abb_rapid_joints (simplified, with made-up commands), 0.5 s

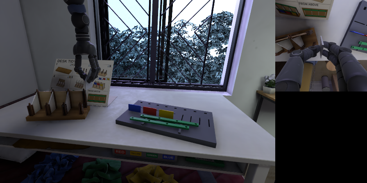R joints 116 28 -126 111 -63 12 -111, 721 -145 202, 1 -4 -100, 16 -99 4, 0, tips 0 -12 177, 15 10 178, -15 11 178. Torso joints 727. Base. Camera 147 -626 367, 89 34 -31, 36 -93 1
MoveAbsJ [115.7,28.1,-125.7,110.6,-63.1,12.3,-111.1], v10, fine, tool0;
g_MoveTo 0.0;
Set_thumb [0.0,-11.8,176.8];
Set_index [15.2,10.1,178.5];
Set_middle [-15.2,11.1,178.2];
Set_torso [727.2];
Set_base [0.0,0.0,0.0];

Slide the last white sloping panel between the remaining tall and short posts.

MoveAbsJ [115.8,24.4,-125.8,111.2,-60.9,12.1,-121.8], v100, fine, tool0;
Set_thumb [0.0,-5.5,174.3];
Set_index [15.2,4.4,176.0];
Set_middle [-15.2,7.1,176.5];
